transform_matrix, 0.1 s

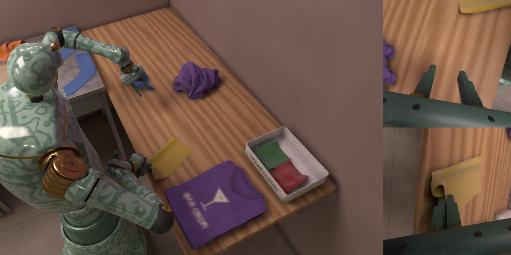R 326 -70 858, 61 30 -73, 65 32 68, 3. L 460 281 951, 26 -46 -85, -96 -12 -23, 40. Base. Camera 191 -825 1984, 27 58 -77, 89 -46 -3
right matrix: -0.442 0.655 0.613 0.326 0.897 0.322 0.303 -0.070 0.001 0.684 -0.730 0.858; gripper: 0.003
left matrix: -0.002 -0.965 0.263 0.460 -0.882 -0.123 -0.456 0.281 0.472 -0.233 -0.850 0.951; gripper: 0.040
base: 0.000 0.000 0.000

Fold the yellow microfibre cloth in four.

right matrix: -0.442 0.729 0.523 0.337 0.897 0.354 0.264 -0.065 0.007 0.586 -0.811 0.872; gripper: 0.000
left matrix: -0.002 -0.965 0.264 0.460 -0.882 -0.123 -0.456 0.281 0.472 -0.234 -0.850 0.952
